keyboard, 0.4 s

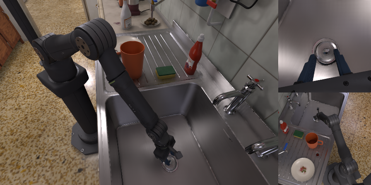R 157 735 196, 36 90 -25, -58 0 -81, 44. Camera 802, 1 77 64, 100 -1 0

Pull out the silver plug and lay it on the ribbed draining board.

> d7 f34 s6 j1
